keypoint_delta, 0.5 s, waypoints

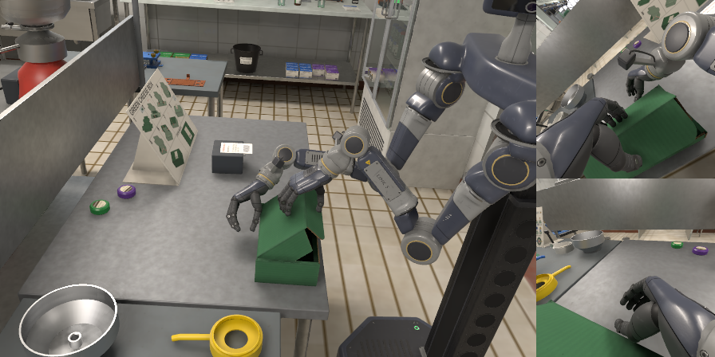R -19 781 994, 5 74 -67, -100 0 -7, 25, tips 15 27 124, 21 67 125, 4 66 125, -12 67 121, -28 69 109. L 131 681 961, 4 100 0, 100 -4 -4, 70, tips 15 -3 124, 21 -88 125, 4 -88 125, -13 -84 121, -28 -85 109. Base. Camera 840, 3 53 85, 100 -6 0

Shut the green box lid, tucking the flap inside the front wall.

R506500500500499500500499501t500500500m500500500l500500500 L508531499469512503461486502t501500500i500497500m500497500r500493500l500493499 B500500500
